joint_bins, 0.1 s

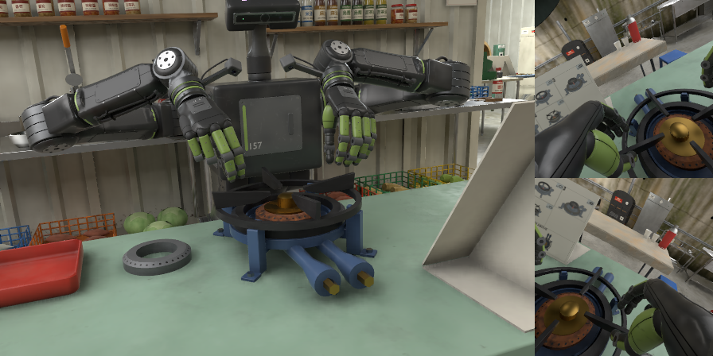R joints 96 64 -70 126 -108 77 -114, 460 -197 148, 14 23 -96, 99 1 14, 32, tips 15 23 124, 23 70 125, 6 70 125, -10 40 66, -21 39 60. L joints 100 27 -76 117 -119 90 -88, 459 -1 149, 13 -23 -96, -99 0 -14, 32, tips 15 -24 124, 21 -70 125, 4 -70 126, -12 -71 122, -27 -73 109. Torso joints 261. Base. Camera 1195 -368 325, -92 29 -25, 31 95 -5

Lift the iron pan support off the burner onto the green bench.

126 129 128 128 127 126 128 86 128 128 128 128 128 128 128 128 128 128 128 128 128 128 128 127 129 127 129 126 127 129 84 128 128 128 128 128 128 128 129 128 128 130 128 128 130 128 128 128 128 128
